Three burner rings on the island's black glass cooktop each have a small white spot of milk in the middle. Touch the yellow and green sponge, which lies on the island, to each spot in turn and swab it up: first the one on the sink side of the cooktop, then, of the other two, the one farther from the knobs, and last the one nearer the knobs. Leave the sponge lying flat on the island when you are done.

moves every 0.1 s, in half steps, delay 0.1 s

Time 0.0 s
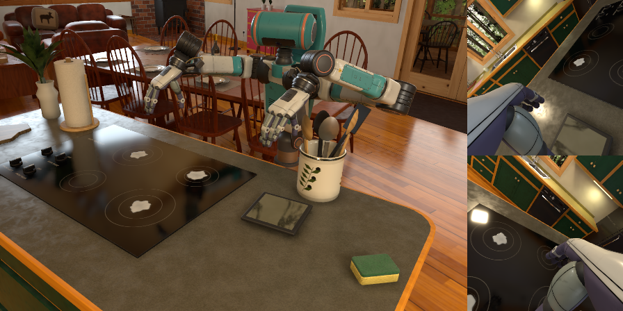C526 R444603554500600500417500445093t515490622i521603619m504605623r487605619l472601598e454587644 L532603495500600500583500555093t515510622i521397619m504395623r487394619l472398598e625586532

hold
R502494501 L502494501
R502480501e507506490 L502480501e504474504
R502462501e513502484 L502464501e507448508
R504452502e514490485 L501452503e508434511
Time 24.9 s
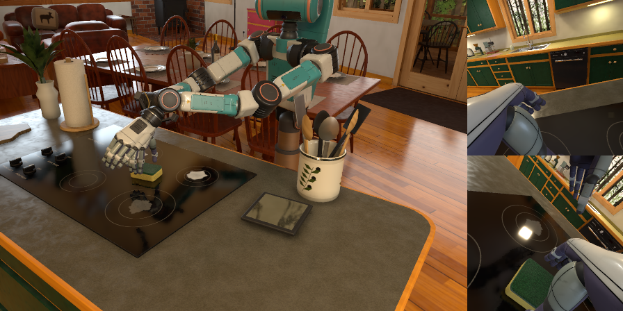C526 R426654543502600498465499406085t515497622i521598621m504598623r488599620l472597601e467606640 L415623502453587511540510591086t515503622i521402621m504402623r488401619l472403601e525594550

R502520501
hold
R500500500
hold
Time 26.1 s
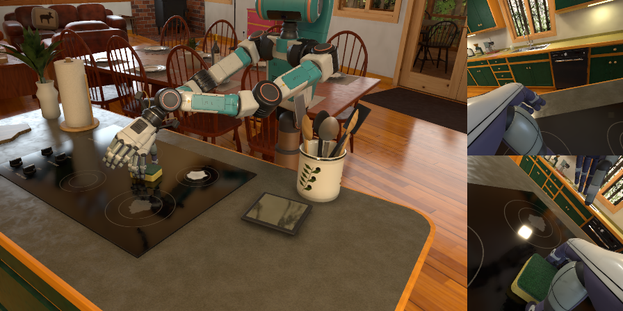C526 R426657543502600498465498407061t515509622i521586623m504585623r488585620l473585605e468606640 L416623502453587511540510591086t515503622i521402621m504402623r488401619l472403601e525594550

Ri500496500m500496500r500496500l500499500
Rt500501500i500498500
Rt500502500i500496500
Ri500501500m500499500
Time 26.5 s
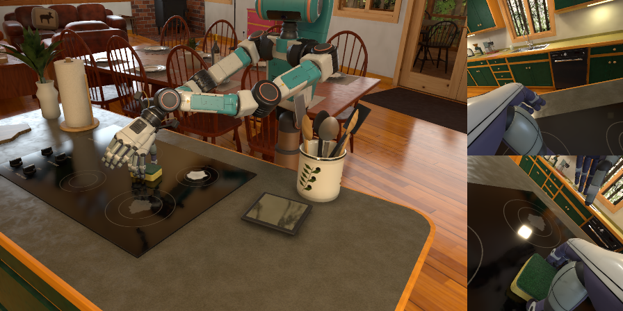C526 R425657543502600498464498407058t516510622i521583623m504582623r488582620l473584605e468606640 L415623502452587511540510591086t515503622i521402621m504402623r488401619l472403601e524594550

R503498499t500516498i500492500m500495499r500495500l500498501
Rt502532492i499484499m500490498l500494502
Rt503538489i499479498m500488498
R500496500t502529491i500483498r500496500l500495501
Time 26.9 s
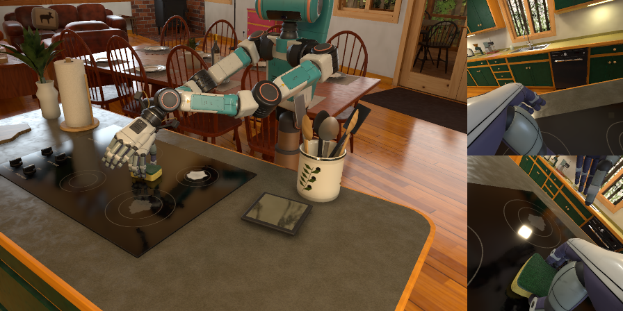C526 R426657543502600498465498407036t517526620i520576623m504577622r488579620l472580607e468606640 L415623502452587511540510591086t515503622i521402621m504402623r488401619l472403601e525594550

R500480500t500515496i500489499r500494500l500495501
R502462501t499506499m500493500r500492499l500494501e486484506
R502444501t498503500i500493499r500491499l500492501
R499438502t498503500i500494500r500491499l500493500
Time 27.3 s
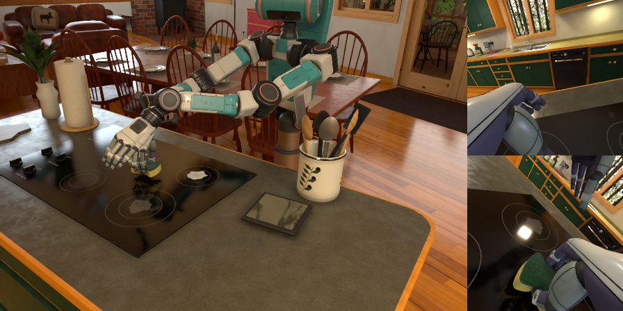C526 R426649543502600498465498407032t517526621i520573623m504572623r487573620l472573608e466604641 L415623502452587511540510591086t515503622i521402621m504402623r488401619l472403601e525594550

R500458500t499503500i500495500l500494500
Rt499504499i500496500r500494500
Rr500495500l501497500
Rt498507499m500497500
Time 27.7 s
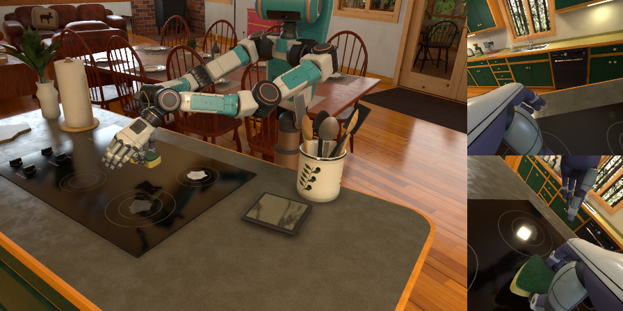C526 R425644543502600498464499407038t517518622i520573623m504571623r487569620l472568608e465602642 L415623502453587511540510591086t515503622i521402621m504402623r488401619l472403601e525594550

Rt499507499i500497500 L502496501
R502500501l500499500
R500500500t499508499 L501500498
Rt498508499
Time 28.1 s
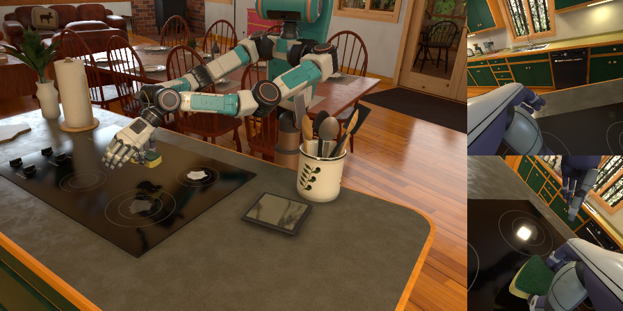C526 R426644543502600498465498407040t517517623i520574624m504571623r487568620l472567608e465602642 L415623502452587511540510591086t515503622i521402621m504402623r488401619l472403601e525594550

hold
R517498497500496500500r501497499
R547498495500492500500 L500500500
R575500493500490500500
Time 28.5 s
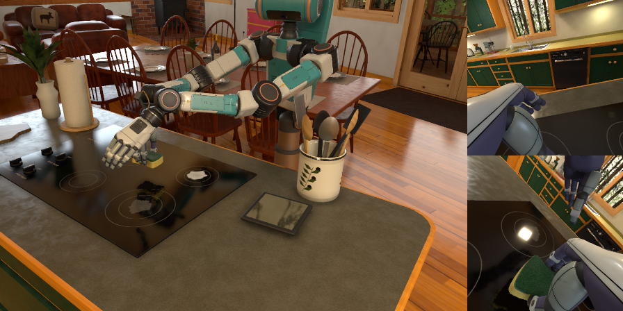C526 R430644542502600498468498405041t516516623i520573624m504571623r487568620l472567608e465604643 L415623502453587511540510591086t515503622i521402621m504402623r488401619l472403601e525594550

R594504492500488500500i501497499
R603512492500488500500
R604520490500488500500t499508499
R598528489501490498500i500497500e516528499
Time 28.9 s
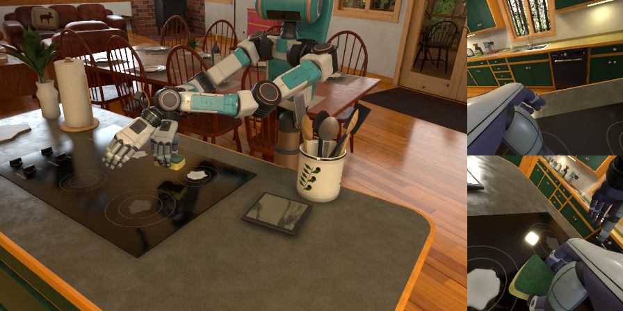C526 R452647540502600498476498403041t516516623i521574623m504571623r488568620l472567608e467612645 L415623502452587511540510591086t515503622i521402621m504402623r488401619l472403601e525594550

R586536490501492498500
R564540492500494500500
R543538495
R526530506
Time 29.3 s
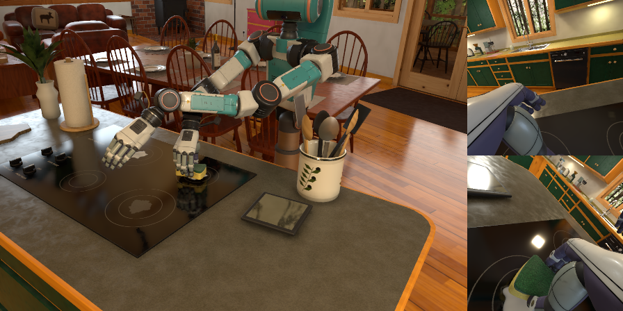C526 R467656538502600498480499402042t517515623i521574623m504571623r488568620l472567608e471617645 L415623502452587511540510591086t515503622i521402621m504402623r488401619l472403601e525594550

R512514520
R507504530
R507502535
R506502537
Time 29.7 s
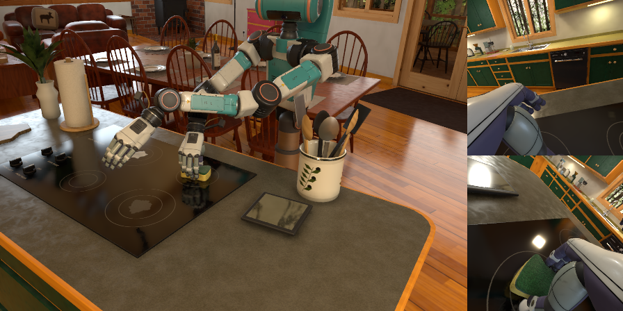C526 R469657544502600498480498402042t517515623i521574623m504571623r488568620l472567608e470621650 L415623502452587511540510591086t515503622i521402621m504402623r488401619l472403601e525594550

R504502536
R505500534
R507500535
R498492530501500498500
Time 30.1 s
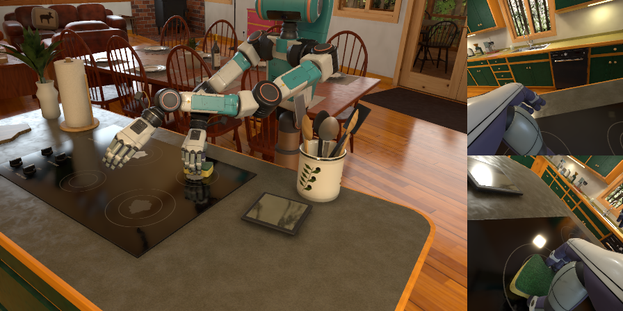C526 R471657551502600498481498402042t517515623i521574623m504571623r488568620l472567608e468623657 L416623502452587511540510591086t515503622i521402621m504402623r488401619l472403601e525594550

R480474521
R459462519 L499498502
R441460524
R426470532
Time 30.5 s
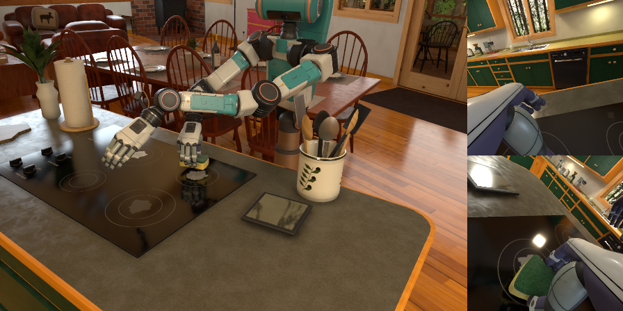C526 R463651556503600498480499402042t517515623i521574623m504571623r488568620l472567608e464620661 L415623502452587511540510591086t515503622i521402621m504402623r488401619l472403601e524594550

R414478537
R407486538
R407492538 L503498499
R406494540e478476529
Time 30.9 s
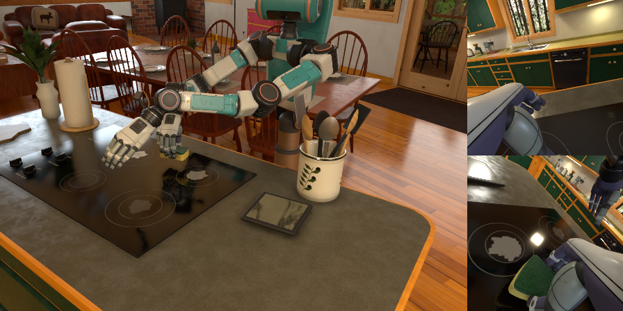C526 R442647564503600498481499402042t517515623i521574623m504571623r488568620l472567608e458616668 L415623502452587511540510591086t515503622i521402621m504402623r488401619l472403601e525594550

R405498541
R405504541
R408510541499500502500
R417518536
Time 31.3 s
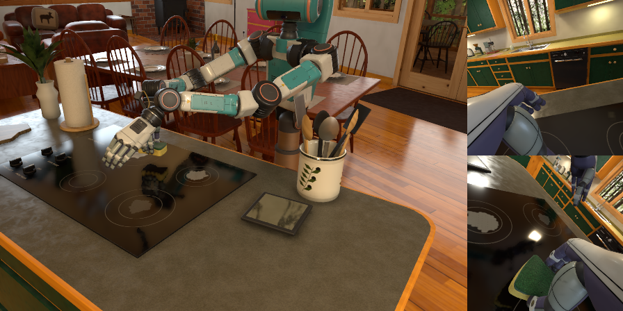C526 R421648573503600498481498402042t517515623i521574623m504571623r488568620l472567608e455611672 L415623502452587511540510591086t515503622i521402621m504402623r488401619l472403601e525594550

R427528533
R447534525
R468536515
R486528515
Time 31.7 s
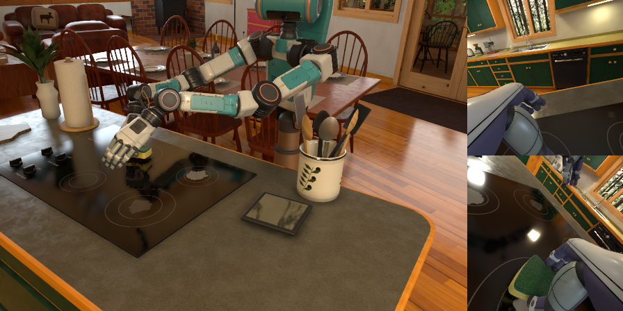C526 R408656578503600498481498402042t517515623i521574623m504571623r488568620l472567608e455611671 L415623502453587511540510591086t515503622i521402621m504402623r488401619l472403601e525594550

R501512525
R505504534
R506504532
R509502531 L500500500
